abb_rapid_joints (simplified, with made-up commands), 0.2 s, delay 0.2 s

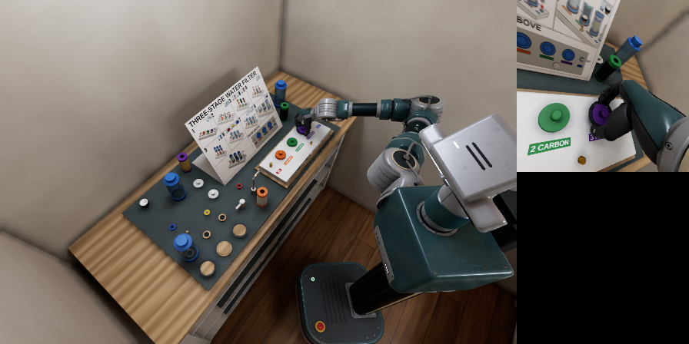R joints 99 134 -113 115 -137 57 -113, 193 -626 63, 3 1 -100, 35 -94 1, 52, tips 16 12 124, 24 78 125, 6 80 125, -10 42 57, -21 41 52. Torso joints 671. Base. Camera 429 215 954, -2 -57 -82, -100 5 0
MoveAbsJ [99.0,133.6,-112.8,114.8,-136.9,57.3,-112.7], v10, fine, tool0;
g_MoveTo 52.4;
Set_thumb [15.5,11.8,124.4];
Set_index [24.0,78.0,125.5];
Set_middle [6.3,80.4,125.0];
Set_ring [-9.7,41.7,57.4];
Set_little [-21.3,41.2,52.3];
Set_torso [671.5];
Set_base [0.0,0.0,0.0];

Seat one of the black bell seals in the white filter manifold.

MoveAbsJ [99.0,133.7,-112.7,114.8,-136.7,57.3,-112.8], v10, fine, tool0;
g_MoveTo 59.2;
Set_thumb [15.5,8.6,124.4];
Set_index [24.0,83.8,125.6];
Set_middle [6.4,83.8,125.1];
Set_ring [-9.7,41.7,59.4];
Set_little [-21.3,40.2,54.3];
Set_base [-0.1,-0.1,0.0];
